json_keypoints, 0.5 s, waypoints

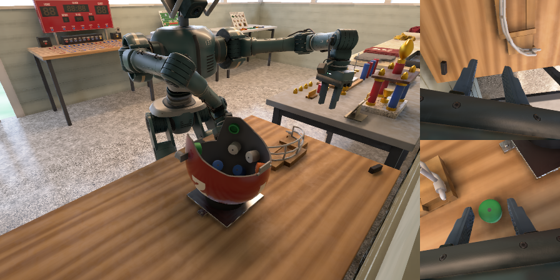R 383 43 30, 69 1 -73, 1 -100 0, 54. L 521 326 236, 0 -1 -100, -99 13 -1, 40. Base. Camera 1020 -420 556, -75 41 -51, 48 88 0
{"right": {"points": [300.7, 41.5, 117.7, 382.5, 79.6, 30.5, 383.5, 6.1, 30.3]}, "left": {"points": [520.6, 327.1, 355.9, 491.2, 329.5, 235.7, 551.1, 321.5, 236.1]}, "base": [0.0, 0.0, 0.000]}

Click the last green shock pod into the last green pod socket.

{"right": {"points": [305.1, 41.4, 111.5, 387.3, 59.0, 24.2, 387.5, 25.4, 24.1]}, "left": {"points": [520.5, 327.1, 355.9, 491.3, 329.4, 235.7, 550.9, 321.5, 236.1]}, "base": [0.0, -0.1, 0.000]}
